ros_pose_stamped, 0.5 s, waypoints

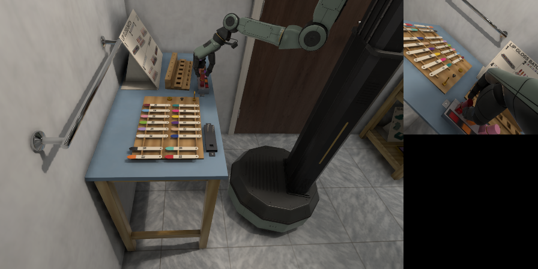R 540 -53 862, 0 0 -100, 93 38 0, 12, tips 19 34 148, 21 78 150, 8 52 89, -13 48 80. Base. Camera 396 947 1415, 9 -71 -69, -98 -18 6
pose: {position: {x: 0.5396, y: -0.0531, z: 0.8619}, orientation: {x: 0.558, y: 0.830, z: 0.001, w: 0.001}}
gripper: {position: 0.0115}
thumb: {thumb_x: 0.0194, thumb_y: 0.0344, thumb_z: 0.1485}
index: {index_x: 0.0207, index_y: 0.0778, index_z: 0.1503}
middle: {middle_x: 0.0079, middle_y: 0.0523, middle_z: 0.0891}
ring: {ring_x: -0.0133, ring_y: 0.0482, ring_z: 0.0797}
base: {forward: 0.0000, left: 0.0000, turn_left: 0.000}

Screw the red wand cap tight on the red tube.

pose: {position: {x: 0.5403, y: -0.0520, z: 0.8618}, orientation: {x: 0.231, y: 0.973, z: 0.001, w: -0.001}}
gripper: {position: 0.0109}
thumb: {thumb_x: 0.0193, thumb_y: 0.0345, thumb_z: 0.1485}
index: {index_x: 0.0206, index_y: 0.0776, index_z: 0.1502}
middle: {middle_x: 0.0078, middle_y: 0.0523, middle_z: 0.0893}
ring: {ring_x: -0.0132, ring_y: 0.0484, ring_z: 0.0794}
base: {forward: -0.0002, left: 0.0000, turn_left: 0.001}
